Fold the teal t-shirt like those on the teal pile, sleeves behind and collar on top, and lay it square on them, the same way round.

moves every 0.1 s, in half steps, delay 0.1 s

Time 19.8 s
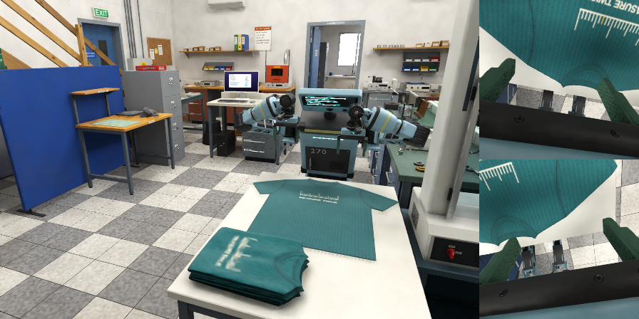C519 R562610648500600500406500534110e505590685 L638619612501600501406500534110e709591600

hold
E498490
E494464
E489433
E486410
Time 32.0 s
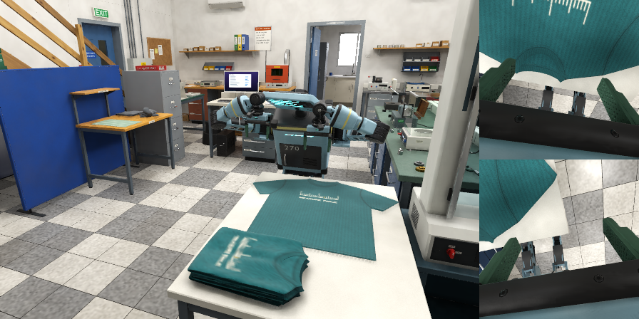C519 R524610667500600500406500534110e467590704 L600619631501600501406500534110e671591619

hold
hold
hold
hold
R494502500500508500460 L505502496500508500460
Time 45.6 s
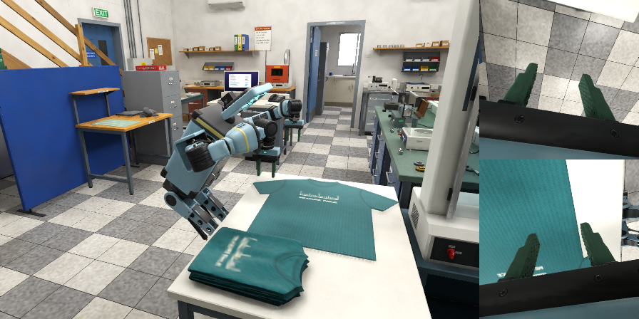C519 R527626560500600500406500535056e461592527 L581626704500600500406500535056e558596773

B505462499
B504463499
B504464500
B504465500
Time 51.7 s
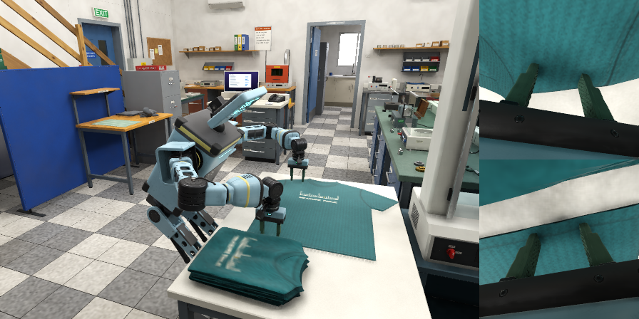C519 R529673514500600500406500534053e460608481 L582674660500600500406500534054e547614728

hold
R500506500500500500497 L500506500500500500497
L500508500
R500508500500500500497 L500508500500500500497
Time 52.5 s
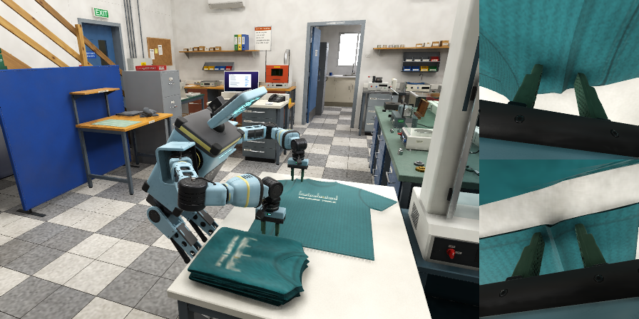C519 R529673515500600500406500534043e460608481 L582674660500600500406500535043e547614728

hold
R500508500500500500497 L500508500500498500497
hold
R499506498500500500497 L500508500502500499497
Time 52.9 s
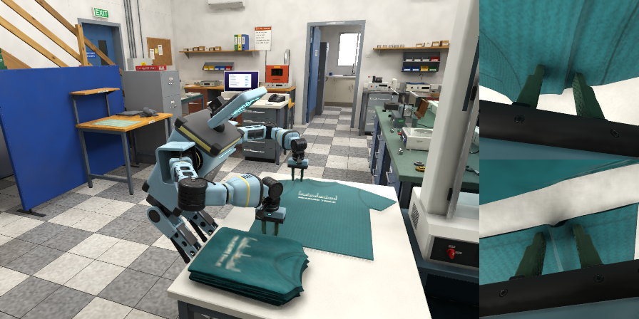C519 R529673515501600500406500534038e460608481 L582674660500600499406500534038e547614728

hold
R502508499500500500497 L501508502500500500497
hold
R499508498499500503497 L501508502500500500497
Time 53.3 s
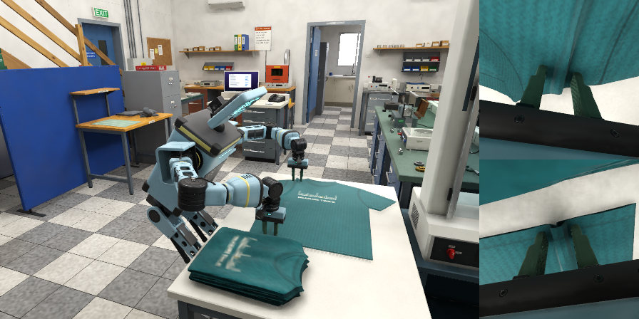C519 R529673515501600500406501534032e459608481 L581674660500600500406500534033e547614728

hold
R500508500500500500497 L500508500500500500497
hold
R499508498500500500497 L500508500503500501497
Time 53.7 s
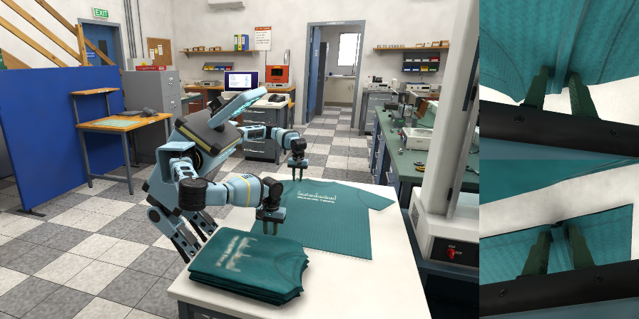C519 R529673515500600500406500534027e460608481 L581674660500600499406500534028e547614729

hold
R500508500500500500497 L501508502500500500497
hold
R499508498501500502497 L501508502500500500497
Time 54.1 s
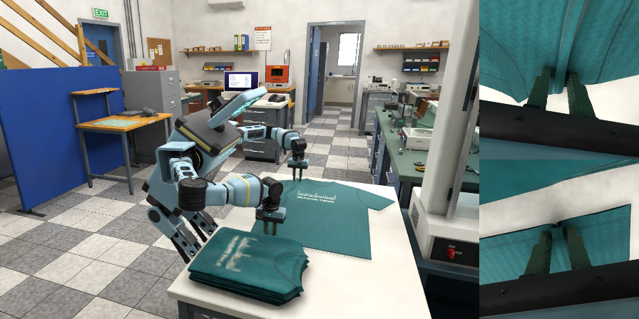C519 R529673515501600500406501534022e460608481 L582674660500600500406500534023e547614728

hold
R500508500500500500497 L500508500501500502497
hold
R499508498500500500497 L500508500502500499497
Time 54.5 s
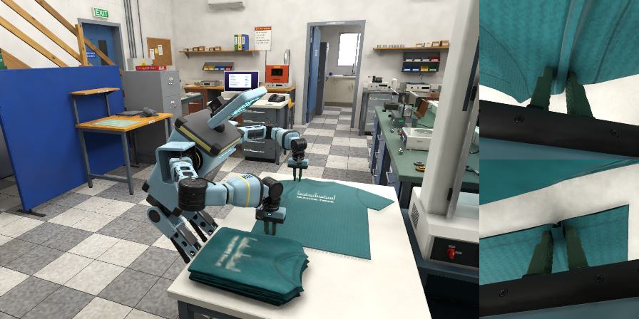C519 R529673515501600500406501534018e460608481 L582674660500600500406500534019e547614728

hold
R499508498499500503497 L501508502500500500497
hold
R500508500500500500497 L501510502501500502497
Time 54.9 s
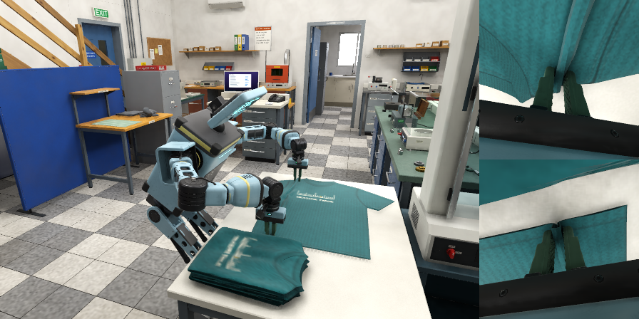C519 R529673515500600500406500534014e460609481 L582674660501600499406501534014e547614728

hold
R499508498500500500497 L498508501503500501497
hold
R500508500501500502497 L500508500500500500497
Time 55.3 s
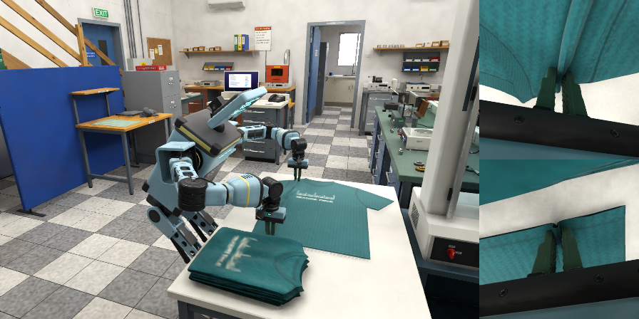C519 R529673514501600500406501534010e460609481 L582674660500600500406500534010e547614728

hold
L501508502500500500497
hold
R498508501500500500497
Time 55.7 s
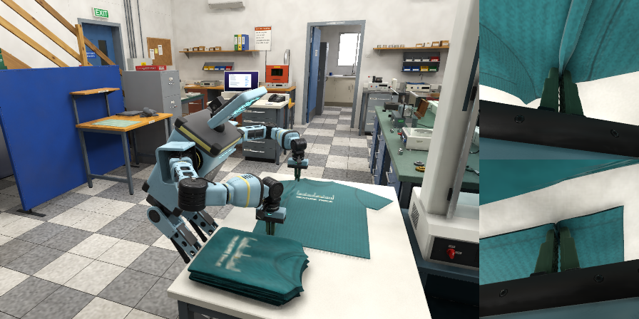C519 R529673514500600500406500534006e460609481 L582674660501600500406501534004e547614728

hold
hold
L501510502501500502507
hold
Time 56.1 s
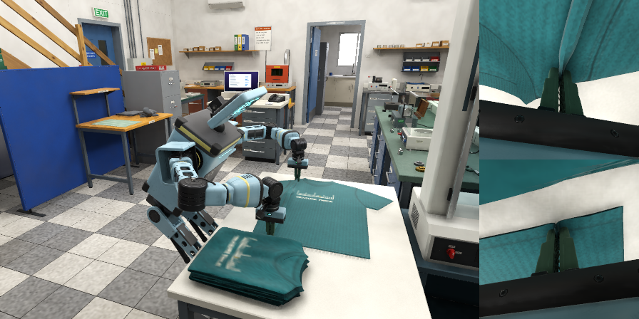C519 R529673515501600500406501534004e460609481 L582674660501600499406501535004e547614729

R497510499501500502507 L499508503
hold
R497508499
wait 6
L501510502
hold
L501508502
hold
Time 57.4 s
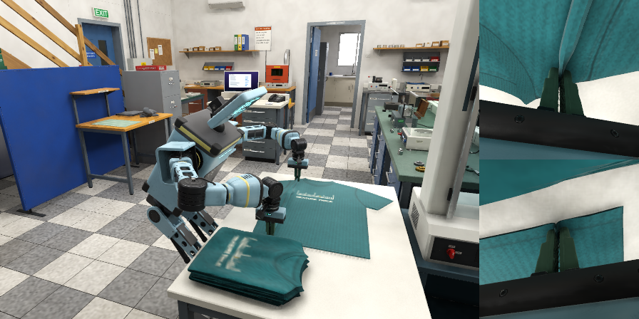C519 R529673515501600500406501534005e459609481 L582674660500600499406500535004e547614728

hold
R498508501499500503490 L501508502502500499490
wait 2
R499508498500500500500
R497498499499500498500 L499498503499498498500
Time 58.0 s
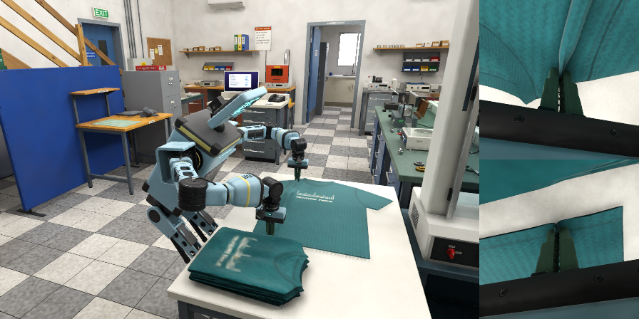C519 R529673515500600500406500534004e460609481 L582674660500600500406501535004e547614728

R497488499499500496500 L499488503499498496500
R498476501497500493500 L498476501497500493500
R498468501496500491500 L498466501496500491500
R496462501496500489500 L499462503496500489500
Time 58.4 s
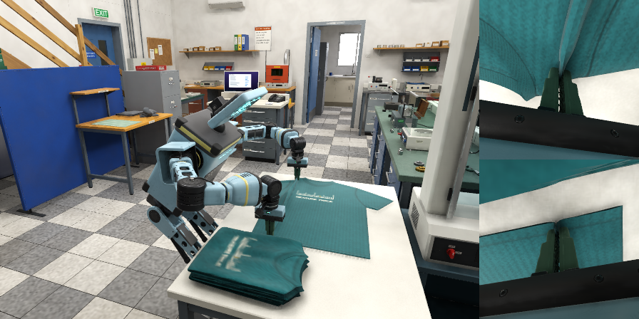C519 R529671515504600499406504534004e458608480 L581671660503600499406504534004e546614730

R498458501496500489500 L499460503498500488500
R497456499496500489500 L496456501498500488500
R496454500496500489500 L496452501496500489500
R496452500495500487500 L496452501495500487500
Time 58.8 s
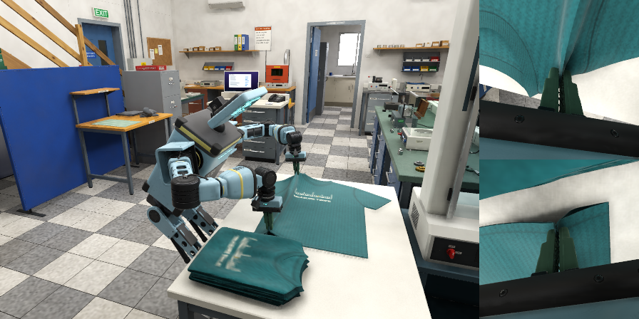C519 R528662515512599496407513534004e454605479 L581662660512599496407513534004e543611733

R496452501493500488500 L496452501495500487500
R498452501493500488500 L499452503495500487500
R498452501495500487500e483480500 L499454503495500487500
R498456501496500489500 L498454501495500487500
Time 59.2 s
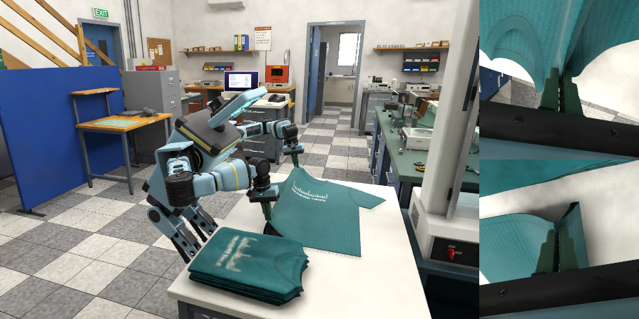C519 R527651515521597491408523533004e450603479 L580652661522597492409523533004e541609736

R496458501496500489500 L496456501498500488500
R496462500496500489500 L499460503498500488500
R497464499496500491500 L498466501496500491500e491486510
R498470501497500493500 L498470501497500493500
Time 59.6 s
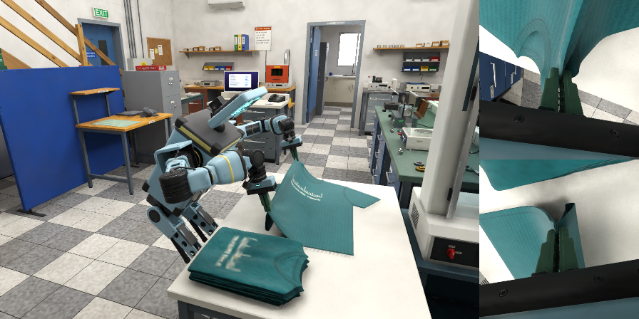C519 R527642515530595489411532532004e446600478 L580642661531595490411532533004e539607738

R500476500497500493500 L499474503497500493500
R500486500 L499486503
hold
hold
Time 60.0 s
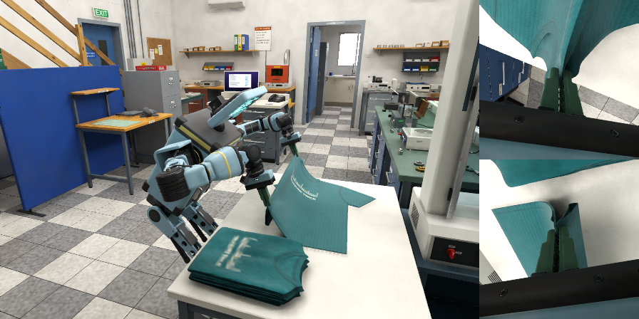C519 R526637515534593487412537531004e445598478 L579637661535593488413537532004e537605739

hold
hold
hold
hold
hold
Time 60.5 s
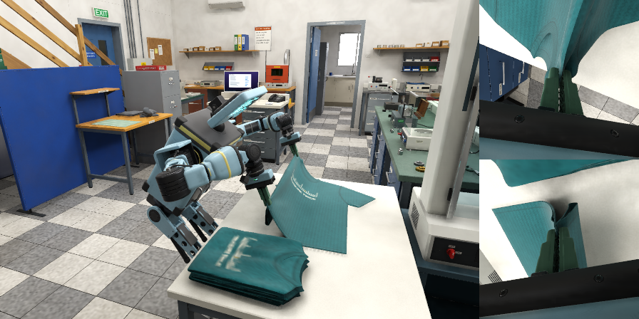C519 R526637515534593487412537531004e445598478 L580637661535593488413537532004e537605739

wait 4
R497486499499502496500 L498486501499500496500
R495472498497502493500 L497472503497500493500
R493462498496500491500 L495464504496500491500
R494460500496500491500 L494460502496500491500
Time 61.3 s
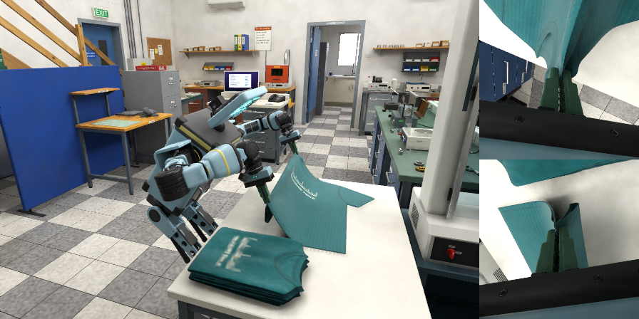C519 R526633515537592486414540532004e444598478 L579633661538591486414541531004e537604740

R494456502496500489500 L494456502496500489500
R493452505496500489500 L493452503496500489500
R493448503495500487500 L491448504497500486500
R493446503495500487500 L493446503497500486500
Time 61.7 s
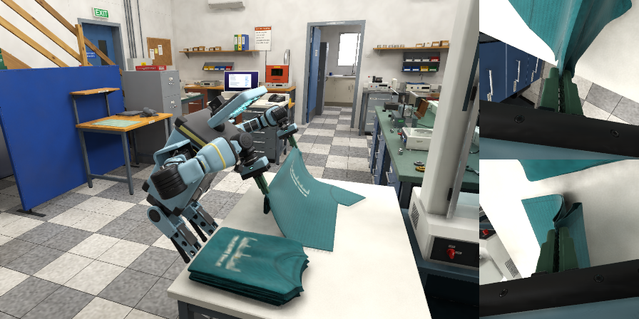C519 R524623515545588483418548530004e441596478 L578624662545588484418548530004e535602741

R493444503495500487500 L493442503494500485500
R493440503494500485500 L493438503494500485500
R491436504494500483500 L491436504494500485500
R491434504494500483500 L490434502494500485500e493480503
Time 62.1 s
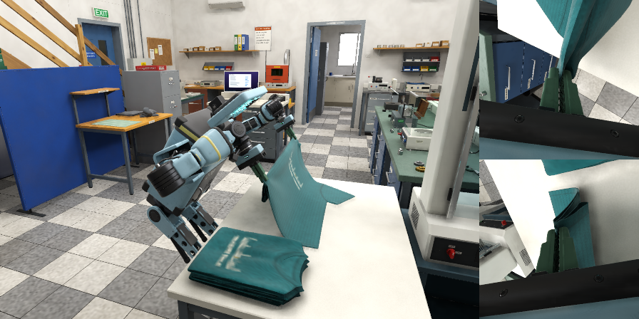C519 R523611516554582480423558528004e439594479 L576611663555581481424558528004e534600742

R491432504494500483500 L489434504494500483500
R491430504494500483500 L489430504493500481500
R491428504494500483500 L491430504494500483500
R491430504492500484500 L491430504494500483500
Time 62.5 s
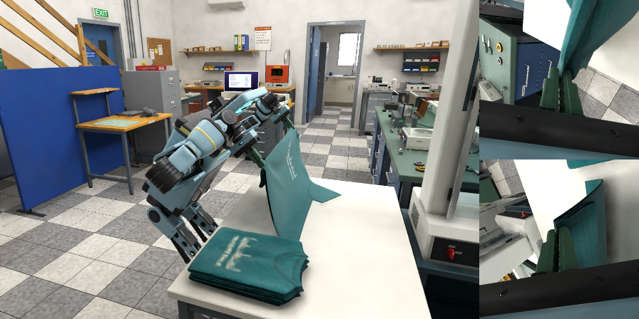C519 R521596517564573476431568525004e438591479 L574596663565573477432569525004e532596742

R491430504494500485500e510486505 L491430504494500485500
R489428504495500487500 L489428504497500486500
R491432504496500489500 L489428504498500488500
R491430504496500489500 L489430504496498489500e502470489
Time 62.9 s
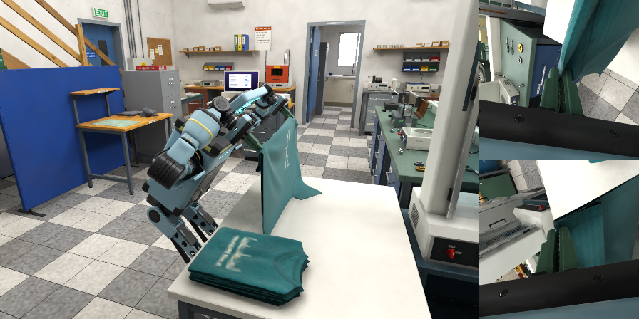C519 R519580518571565474439576522004e440587480 L572581664572565474439576523004e533592740

R491432504496500489500 L491434504496498489500
R489434504496500489500 L491434504496500489500
R491436504496502491500 L491436504496500491500
R493438503496502491500e523480511 L491438504496500491500
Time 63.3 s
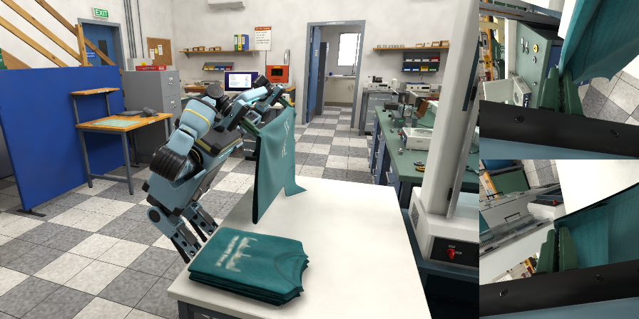C519 R516566519576559472445581520004e441582482 L569566665576559473445581520004e534586737

R493442503496500491500e523482511 L491442504496500491500
R493446503496500491500 L491444504496500491500
R491448504497500493500 L490446502496500491500
R493450503497500493500 L492452501499500492500
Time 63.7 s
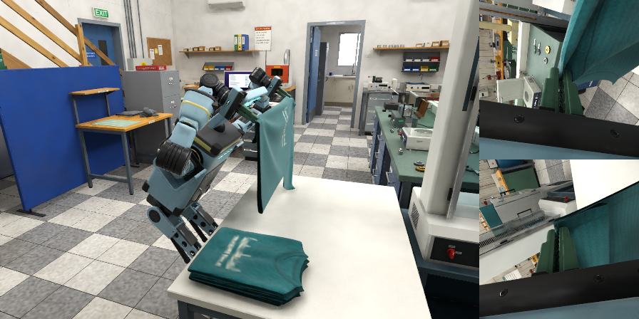C519 R515553519579553471450585518004e445577484 L567554665580553471450585518004e535580734

R494454500497500493500 L494456502497498493500
R494458502497500493500 L494458502497498493500e495478491
R494462502498500494500 L494462502498500494500e493480494
R494468502496500495500 L494468502499500496500
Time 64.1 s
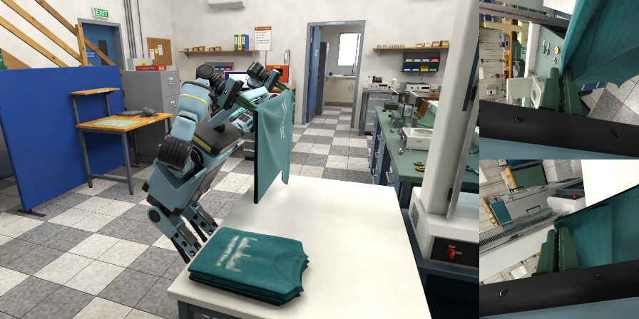C519 R513544520582549470454587517004e447573487 L566544666583548471455588517004e535576731

R496482501 L498482501499500496500
hold
hold
hold
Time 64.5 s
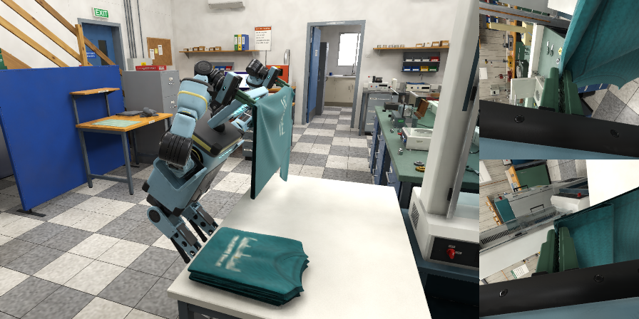C519 R513540520583547469455588515004e447571488 L566541666583547470456588516004e534573730

hold
hold
hold
hold
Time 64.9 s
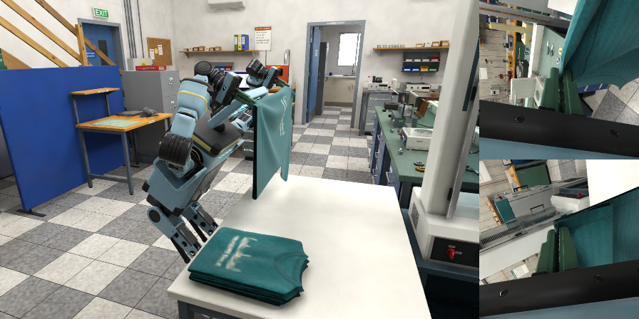C519 R513541520583547469455588515004e447571488 L566541666583547470456588516004e534573730

hold
hold
hold
hold
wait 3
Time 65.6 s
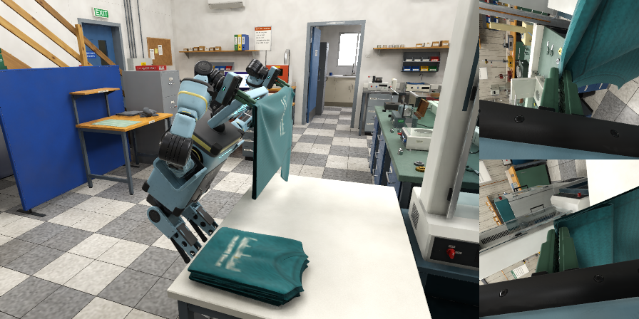C519 R513541520583547469455588515004e447571488 L566541666583547470456588516004e534573730

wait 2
R507508497501500502500 L506508500501500502500
R515516494 L516518496
R521522492501500502500 L521524492501500502500
R522526492501500502500 L522524492501500502500
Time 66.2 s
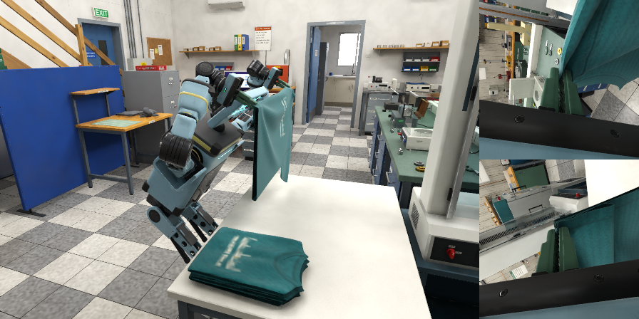C519 R514542520582548470454588516004e448572487 L567543665583548470455588516004e535575731

R524528489501500504500 L522526492501500504500
R524528489 L527528492
R530526489501500502500 L531526491501500502500
R536524487501502502500 L536524487501500502500
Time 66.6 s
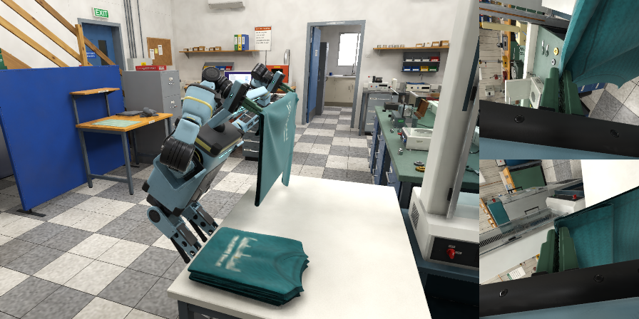C519 R519548518581550470452586516004e449575486 L572548663582550471453587517004e536578731

R539526485501502504500 L540524487501500504500
R541526485501500504500 L542526486
R543528484e507512497 L544528486501500502500
R543528484501500502500 L543530484501500502500e507508495
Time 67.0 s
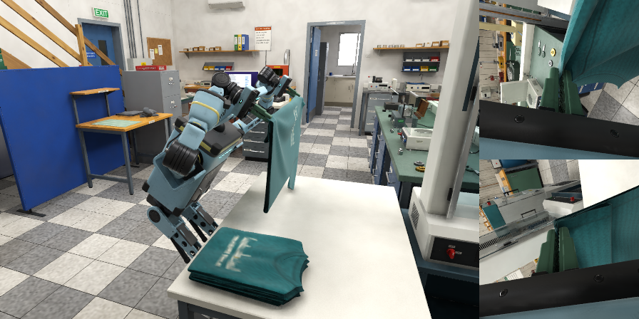C519 R528554515580553470450585518004e451578485 L581554661580552471451585518004e539581730

R541532485501500504500 L543532484501500504500
R541538485501500504500 L542536486501500504500
R543542484501500504500 L542540486501500504500
R540542483501500504500 L544540486501500504500
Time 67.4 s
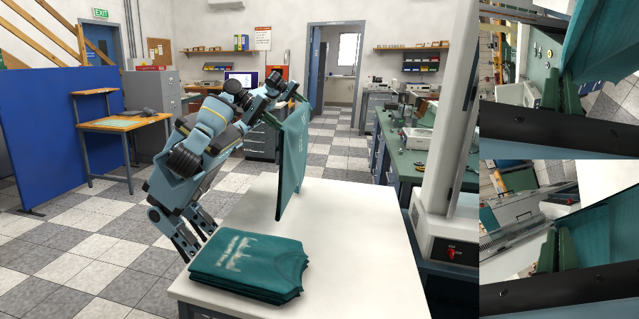C519 R537561511578555471448583518004e454581484 L590561657579555471449584519004e541584729

R540540483501500504500 L543542484501500504500
R543540484501500504500 L543542484503498503500
R543542484501500504500 L544542486503500503500
R543542484501500504500 L544542486502500506500
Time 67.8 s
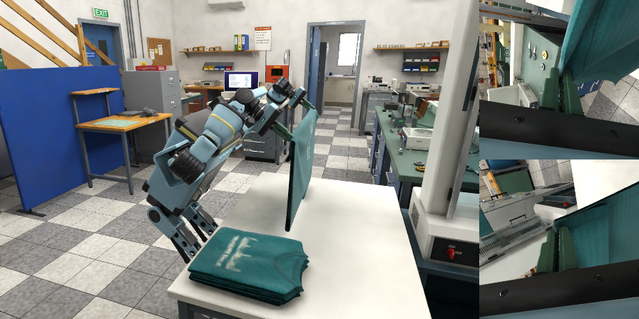C519 R546570508576558472445581519004e457585484 L599570654577558473446582520004e544587727

R542542482501500504500 L544540486
R540542483502500506500 L542540486501500504500e509508490
R541540485 L541540485501500504500
R539540485501502504500 L539540485501500504500
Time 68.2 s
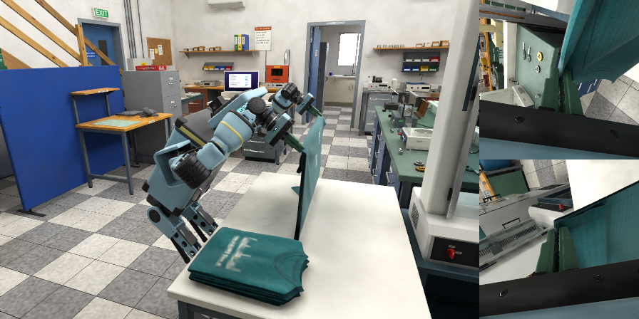C519 R556579504574561473442579521004e461589484 L609580651575561473443579521004e546590725

R537540486e514506503 L540540487501500504500
R537538486501500504500 L538540488
R536538487 L536536487501500502500
R533538485500500504500 L534536489501498504500
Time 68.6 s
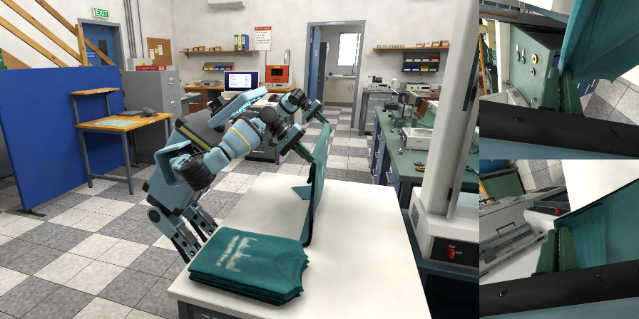C519 R564588501572563473440577522004e465591485 L617588647573563474441578522004e549593722

R531534486 L533534490
R530532489501500502500 L531532491501500502500
R528530489501500502500 L530530489501500502500
R526530488501500502500 L528528489501500502500
